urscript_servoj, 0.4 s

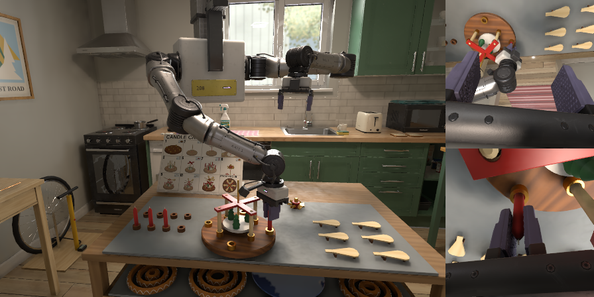R joints 63 -1 -101 52 74 -66 -42, 545 42 958, 0 0 -100, -98 -20 0, 13. L joints 88 55 -85 130 89 -87 30, 406 204 1287, 5 -10 -99, 70 71 -3, 90. Torso joints 590. Base. Camera 1216 -350 1360, -92 31 -23, 33 95 -1
servoj([1.0997, -0.0231, -1.7715, 0.9049, 1.2845, -1.1476, -0.7380]) # right
rq_move(219) # right
servoj([1.5290, 0.9664, -1.4844, 2.2631, 1.5617, -1.5181, 0.5203]) # left
rq_move(11) # left
set_torso([0.590])
set_base([0.000, 0.000, 0.0000])

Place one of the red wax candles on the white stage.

servoj([1.0886, -0.0338, -1.7727, 0.8784, 1.2807, -1.1408, -0.7487]) # right
rq_move(235) # right
set_base([0.000, 0.000, -0.0001])
